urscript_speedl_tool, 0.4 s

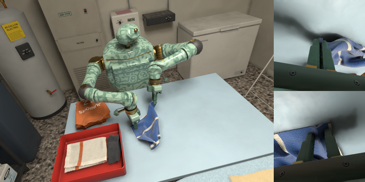R -110 769 688, 1 100 -1, -41 1 91, 22. L 23 698 805, -9 96 -28, 32 -24 -92, 3. Base. Camera 1584, -7 60 80, 99 12 0

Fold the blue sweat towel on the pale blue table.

speedl(in_tool([-0.001, 0.000, 0.000, 0.00, 0.00, 0.00]), a=5) # right
rq_move(233) # right
speedl(in_tool([0.000, 0.000, 0.000, 0.00, 0.00, 0.00]), a=5) # left
rq_move(255) # left
set_base([0.000, 0.000, 0.000])
